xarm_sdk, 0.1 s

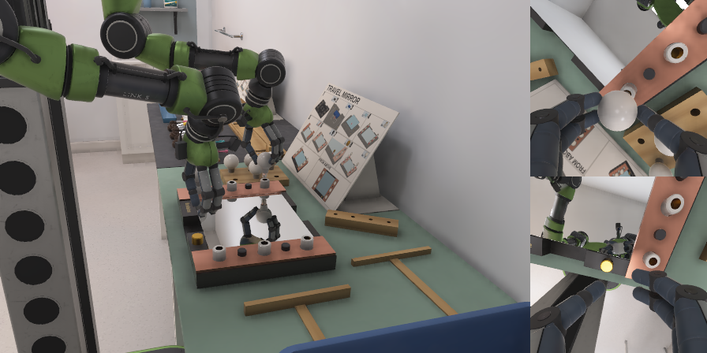R 195 -123 132, 0 0 -100, 34 -94 0, 31, tips 0 -24 145, 12 23 146, -12 23 146. L 401 143 120, 17 -20 -96, -61 74 -26, 38, tips 0 28 145, 12 -27 147, -12 -27 146. Base. Camera 90 -908 505, 27 89 -37, 96 -28 3
right.set_servo_cartesian([194.6, -123.1, 131.9, 179.8, -0.2, 19.7])
right.set_gripper_position(207)
right.move_thumb(0.0, -24.4, 145.1)
right.move_index(11.5, 23.4, 146.3)
right.move_middle(-11.5, 23.3, 146.2)
left.set_servo_cartesian([400.7, 143.4, 120.2, -164.7, 0.0, -140.5])
left.set_gripper_position(255)
left.move_thumb(0.0, 27.7, 144.8)
left.move_index(11.5, -27.4, 146.5)
left.move_middle(-11.5, -27.0, 146.4)
base.move(0.0, 0.0, 0.0)

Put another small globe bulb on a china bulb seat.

right.set_servo_cartesian([194.8, -122.9, 131.9, 179.8, -0.2, 19.7])
right.set_gripper_position(206)
right.move_thumb(0.0, -24.5, 145.1)
right.move_index(11.5, 24.2, 146.2)
right.move_middle(-11.5, 23.1, 146.1)
left.set_servo_cartesian([400.6, 143.9, 114.8, -164.7, 0.0, -140.5])
left.set_gripper_position(155)
left.move_thumb(0.0, 18.3, 142.5)
left.move_index(11.5, -18.8, 144.7)
left.move_middle(-11.5, -19.4, 144.5)
base.move(0.0, -0.1, 0.0)
